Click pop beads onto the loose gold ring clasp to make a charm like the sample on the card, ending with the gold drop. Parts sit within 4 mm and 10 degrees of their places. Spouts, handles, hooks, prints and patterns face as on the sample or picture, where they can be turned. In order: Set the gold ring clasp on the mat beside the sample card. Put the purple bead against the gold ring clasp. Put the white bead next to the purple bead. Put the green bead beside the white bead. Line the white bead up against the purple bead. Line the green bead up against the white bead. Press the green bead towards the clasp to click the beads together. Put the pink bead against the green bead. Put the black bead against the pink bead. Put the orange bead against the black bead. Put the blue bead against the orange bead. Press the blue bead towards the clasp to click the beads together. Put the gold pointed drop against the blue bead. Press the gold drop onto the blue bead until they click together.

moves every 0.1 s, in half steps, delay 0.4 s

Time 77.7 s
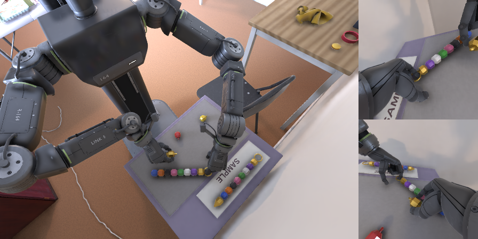C563 R475664294545588515533500405011t512522604i513556605m505537554r492535549l482534544e391596270 L512673288477597509516494599027t513488605i513434605m505463562r491466555l482467550e534628381

R473550486
R490536497
R497520501
hold
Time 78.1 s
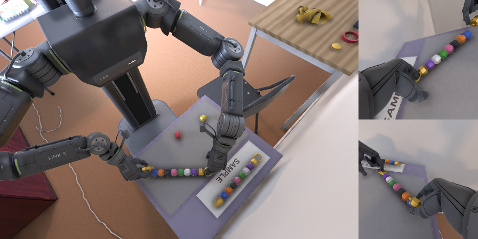C563 R454666282544588519539500408012t512522604i513556605m505538553r492536547l482535543e362596272 L512673288477597509516494599027t513488605i513434605m505463562r491466555l482467550e534628381

hold
hold
R507498504499512502500
R511498504501524503500
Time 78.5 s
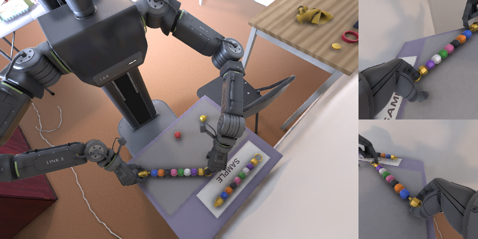C563 R451673280543588519540500408012t512522604i513556605m505538553r492536547l482535543e359600273 L512673288477597509516494599027t513488605i513434605m505463562r491466555l482467550e534628381

R516498508501522503500
R516500505
R511500504
hold
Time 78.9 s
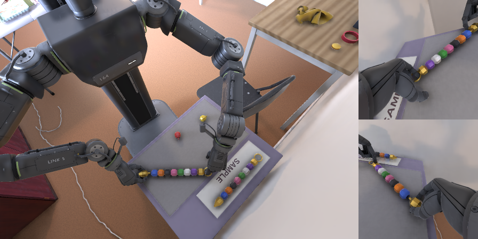C563 R451673280544588517537500407012t512522604i513556605m505538553r492536547l482535543e359600273 L512673288477597509516494599027t513488605i513434605m505463562r491466555l482467550e534628381

R502498501
hold
hold
R502498501t501507499i501494499
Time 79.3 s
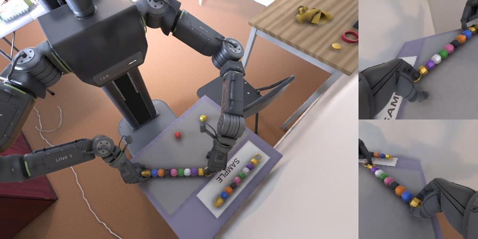C563 R454673280544589514530501405012t512522604i513556605m505538553r492536547l482535543e364602272 L512673288477597509516494599027t513488605i513434605m505463562r491466555l482467550e534628381

Rt501500500i500499500
Rt500499500i500501500
Rt500498500i500501500
Rt500498500i500502500
R496500502498506499500t500498500i500503500 L498498503
R474500505498526499500t500493500i500508500m500499503r500500502l500499502
R451500508499548497500m500499506r500499503e498520503
R452500506499544497500m500499506r500498504l501498505e493518503
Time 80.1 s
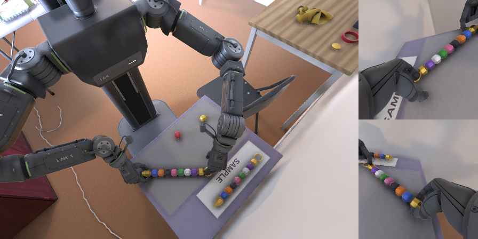C563 R454673280544589514530501405015t512520605i513557605m505538553r492536547l482535543e365602272 L512673288477597509516494599027t513488605i513434605m505463562r491466555l482467550e534628381

Ri500502500m500500505r500499505l500499503
R489498503500510500500m500500504
Rr500500503l500500501
Rl501500501
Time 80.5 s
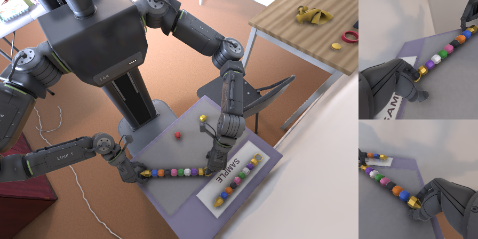C563 R451673280546588509518500402023t512515605i513564605m505537556r492535549l481534544e364604272 L512673288477597509516494599027t513488605i513434605m505463562r491466555l482467550e534628381

Rr500500502
Rl500500501
Rt500503500i500497500l500500502
R502500501t500505500i500495500 L496502502
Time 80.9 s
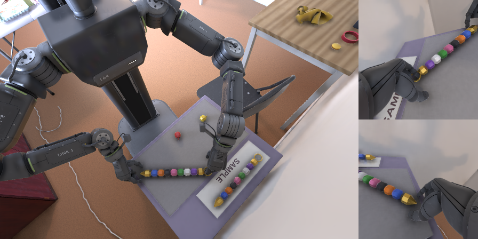C563 R448673280547588503507500400026t512513605i513566605m505536562r492534554l481533547e364605272 L512673288477597509516494599027t513488605i513434605m505463562r491466555l482467550e534628381

Rt500505500i500495500 L493506503
Rt500505500i500495500 L493510503
Rt500504500i500495500 L495514504
Rt500504500i500495500
Rt500504500i500494500 L498510503
Rt500505500i500494500
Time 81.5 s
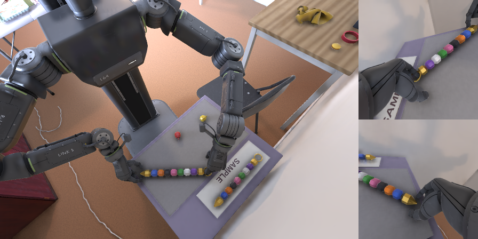C563 R448673281547588503507500400020t512517605i513562605m505536562r492534556l482533550e364605272 L511674288477597509516494599027t513488605i513434605m505463562r491466555l482467550e534629381

Rt500505500i500494500
Rt500505500i500494500
Rt500505500i501494500
Rt500505500i501494500
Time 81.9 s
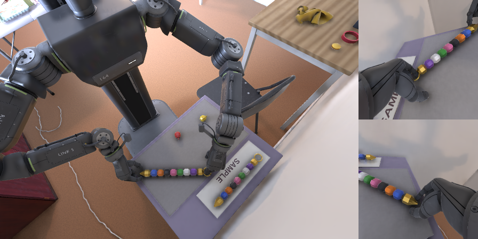C563 R448673281547588503507500400013t512521605i513556606m505536562r492534556l482533550e364605272 L511674288477597508515495599027t513488605i512434605m505463562r491466555l482467550e534629381

R503500502t500503500i500498500 L495510504
R511500502t501511496i502488495m500500499r500500499l500500499 L491510504
R521500501t502521491i504478489m500500498r500500497l500500498 L485510505
R531498500t505530484i507469481m500500497l501500498 L478510506
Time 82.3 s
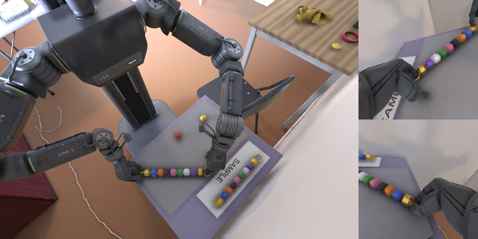C563 R448673281547588503507500400004t513527605i513549606m505536562r492534556l482533550e364605272 L511674288477597508515496599026t513488605i513434605m505463562r491466555l482467550e534629381

R539498500t507532483i507469481m500500497l501500498 L474510505i502499501
R536498503t508532484m500500497r500500498l501501498 L472510504
Rm500500497r500500498 Li503499501
R528500503r500500498l500500498
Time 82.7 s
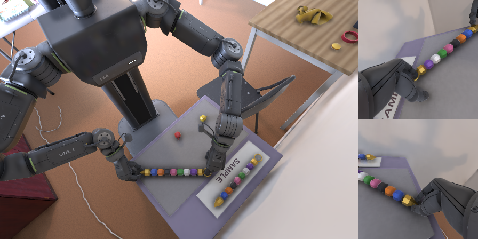C563 R449674281547588503506500400001t511528604i513547605m505536561r492534555l482533549e365605272 L511674288477597508515496599026t513488605i511434605m505463562r491466555l482467550e534629382

Rm500500497r500500498l500500498 Li504499501
hold
Rt512531485m500500498r500500498l500500498
R519502504t506517495i503483493r500500499l500500499 L477510503i505499501
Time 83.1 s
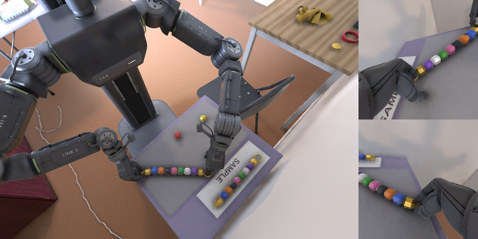C563 R451673280546589503505500400000t504529603i513547605m505537557r492534552l483534547e368605271 L510674288478597507512496599026t513488605i511434605m505464562r491466555l482467550e534630382

R507502504t501500500i500499500m500500501r500500501l500500501 L487510502
R495502504t500499500i500501500 L496508502
R486502503t501499500i500501500e485494502 L503504502i506500500
R485502502t500499500i500501500e485494502 L509498501
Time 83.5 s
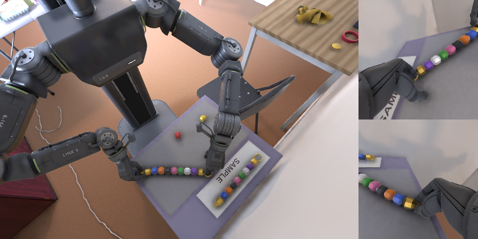C563 R451673280546589503505501400000t504529603i513547605m506537555r492534549l482534544e368605271 L510674289478597507511496599027t513488605i511434605m505464562r491466555l482467550e534630382

R486500501t500498499i500502499 L513494498
R487498502t503493500i499509499m500500502r500500502l500500501 L515490498i503500500
R486498501t505488501i499515500m500499503 L517490499i499500500
R487490502t506488501i499515500m500498503l500500501 L516494500i497500500
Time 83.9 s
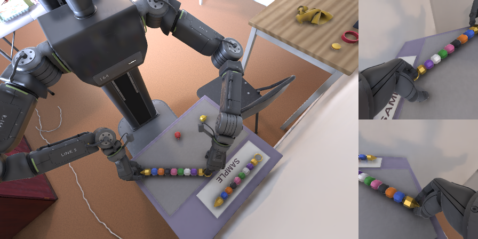C563 R450673281547588503506500400004t504526604i513549606m506537556r492534551l482534546e366605272 L511674288477597508514495599027t513488605i514434605m505464562r491466555l482467550e534629382

R492474502t505492501i500509500m500499503r500500502l500500501 L515498502
R495450497m500501504l500500501 L505498503i497500500
R497428486t502499500r500500502l500500501 L489498503
R494414471r500500502l501499503e464448509 L480490502
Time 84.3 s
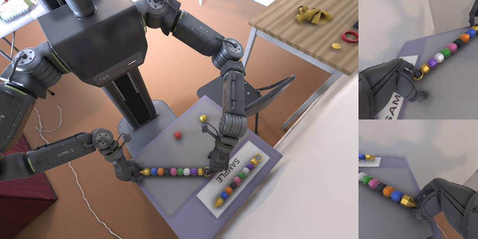C563 R447673280547588503507500400018t508518604i512560605m506536558r492534552l482534546e364605272 L514673288477597509516494599027t513488605i516434605m505463562r491466555l482467550e534629381

R491410453t501500500 L483474501
R489420444 L493450508
R490438447 L503428523
R491460460 L513414545
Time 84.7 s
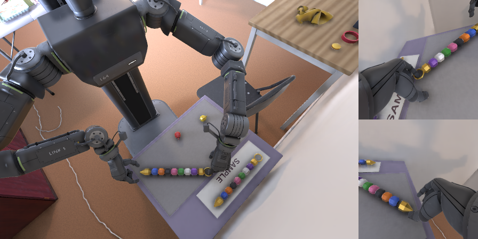C563 R446665279547588503506500400026t512513604i512566605m506536562r492534554l482534548e360601273 L514673288477597509516494599027t513488605i513434605m505463562r491466555l482467550e534628381

R496478479 L521408571
L526418581
L526438578
L519460558
